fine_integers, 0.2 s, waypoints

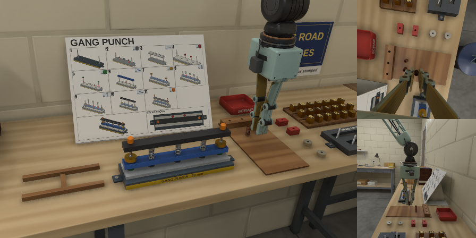R 839 103 69, 0 0 -100, -100 -1 0, 13. Camera 142 645 533, 81 -33 -48, -35 -94 6
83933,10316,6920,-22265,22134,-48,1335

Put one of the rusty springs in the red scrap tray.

87887,9478,9421,-22294,22168,31,28
